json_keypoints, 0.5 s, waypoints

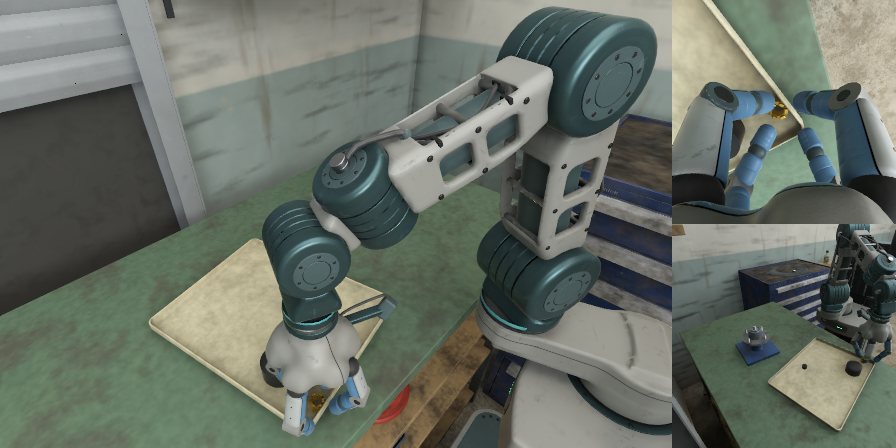R 360 334 39, 0 1 -100, -36 93 1, 43, tips 0 -26 158, 26 0 158, 0 36 161, -26 0 158. Base. Camera 156 502 525, 56 -58 -60, -73 -68 -2
{"arm": {"points": [360.8, 332.9, 159.1, 371.5, 304.3, 38.9, 348.9, 363.1, 39.3], "thumb": [0.0, -26.0, 157.7], "index": [25.6, 0.0, 157.8], "middle": [0.0, 36.1, 161.3], "ring": [-25.5, 0.0, 157.6]}, "base": [0.0, 0.0, 0.000]}

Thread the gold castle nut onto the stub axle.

{"arm": {"points": [356.2, 321.7, 165.2, 375.2, 294.8, 45.1, 336.6, 349.3, 45.3], "thumb": [0.0, -33.0, 157.7], "index": [32.6, 0.0, 157.8], "middle": [0.0, 33.3, 158.3], "ring": [-32.5, 0.0, 157.6]}, "base": [0.4, 0.0, 0.000]}
